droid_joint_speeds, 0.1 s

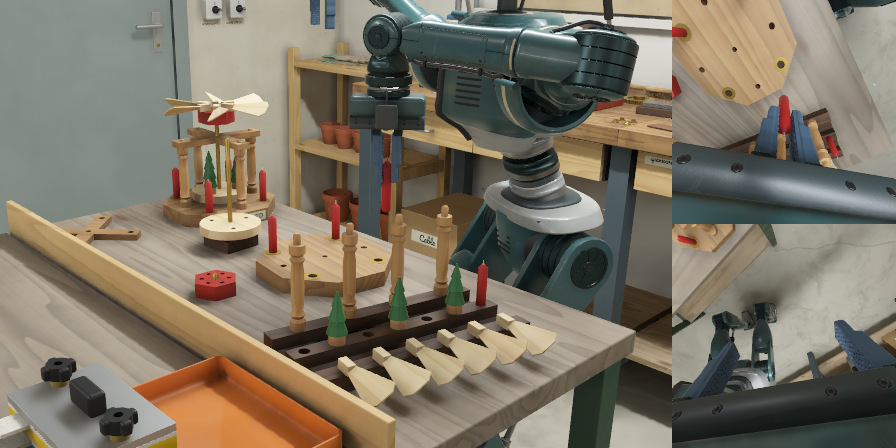R joints 160 66 -119 110 -51 115 -134, 304 -326 360, 0 0 -100, 0 -100 0, 110. L joints 124 69 -111 119 -75 94 -65, 374 301 181, 0 1 -100, -92 40 1, 13. Torso joints 363. Base. Camera 787 1428 500, -27 -91 -32, -96 28 1

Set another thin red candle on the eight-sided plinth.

[0.00, 0.01, 0.00, 0.00, -0.01, 0.00, -0.01, 0.00, -0.47, -0.21, -0.14, 0.18, -0.40, -0.52, 0.35, 1.00, 0.000, 0.000, 0.000, 0.00]
